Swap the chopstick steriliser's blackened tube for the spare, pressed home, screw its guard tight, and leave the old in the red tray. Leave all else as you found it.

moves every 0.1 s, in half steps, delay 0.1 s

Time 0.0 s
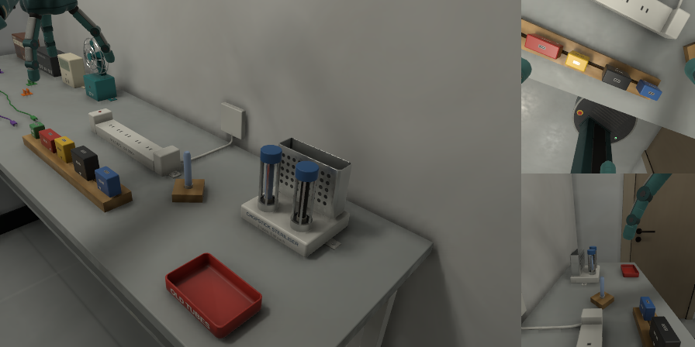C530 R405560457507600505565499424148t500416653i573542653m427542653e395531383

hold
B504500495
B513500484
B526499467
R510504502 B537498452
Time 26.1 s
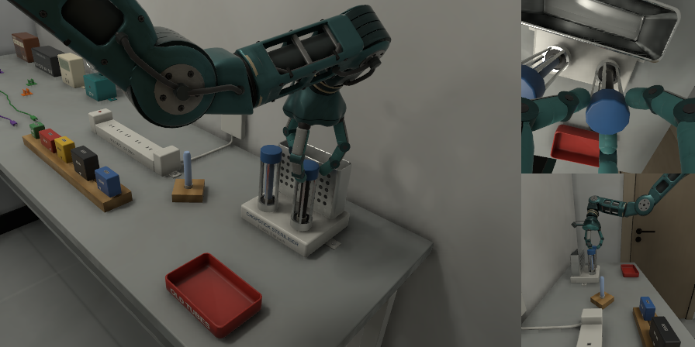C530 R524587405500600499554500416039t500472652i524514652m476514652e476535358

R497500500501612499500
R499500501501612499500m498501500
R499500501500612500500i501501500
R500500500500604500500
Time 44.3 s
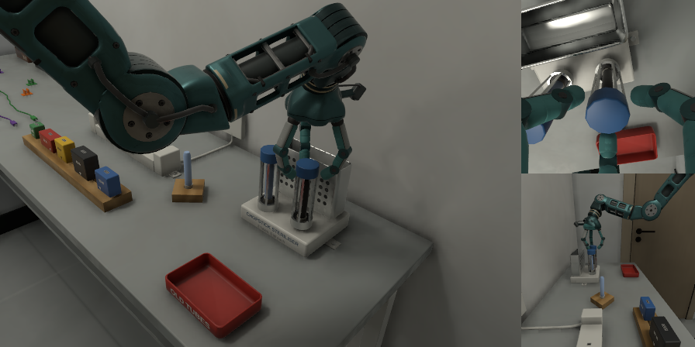C530 R524587404499600500505500400050t500466652i528516652m471517651e468542354

R499500501500604497500
R500500503500566497500
hold
hold
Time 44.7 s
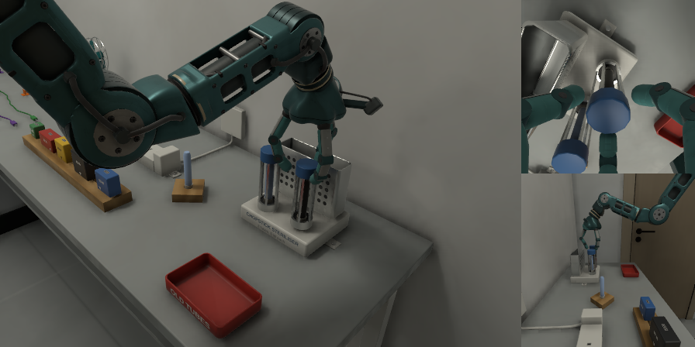C530 R524587405500600500432500427052t500466652i529517653m470517652e460546354

hold
R499500499500498500500t500505500i495497500m505497500
R499500499500496500500t500510500i490494500m509495500
R499500499500492500500t500511500i489494500m510494500
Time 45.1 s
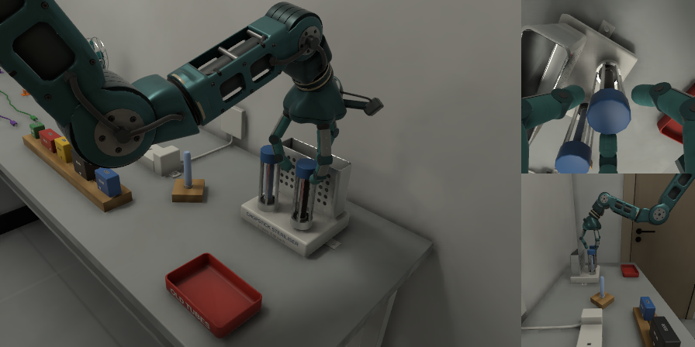C530 R524587405500600500431500427050t500467652i529517653m471517652e460546354

R500498500500482500500i493496500
R500500500499446501500t500510495i485491492m514492493
R500502500499408501500t500525486i467481477m531482479
R500502500501392501500t500529482i463479471m535480473
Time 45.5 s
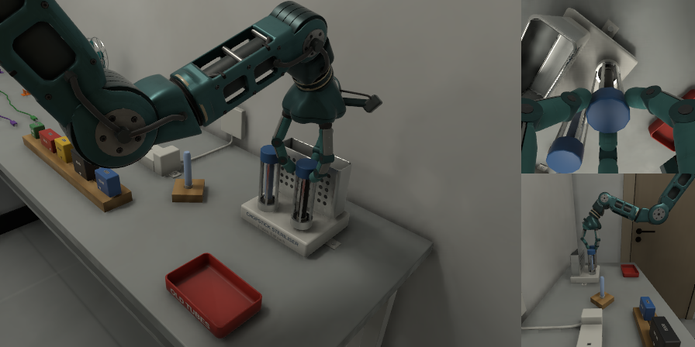C530 R524586405500600499447500415036t500474653i523513654m478513653e461545354

R500498500501388501500t500532481i461477468m537478470
R500498500500388500500t500535478i458475462m541477465
R500498500500388500500t500538475i455474457m543475460
R500498500501388501500
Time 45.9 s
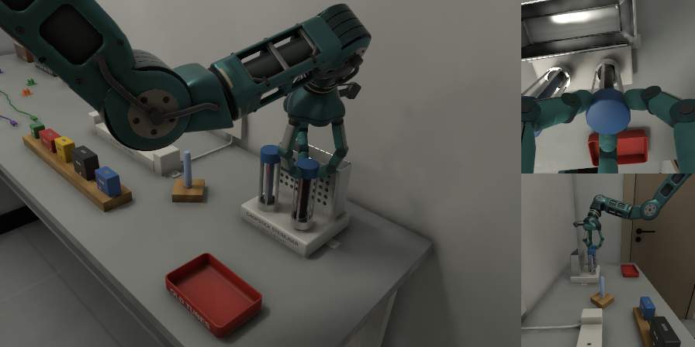C530 R524587405500600499515499401033t500475651i522513652m479512651e471539356

R500498500501396501500
R500498500501434501500
R499496501500474500500t500535478i457475461m541476464
Rt500532481i460476467m538478469
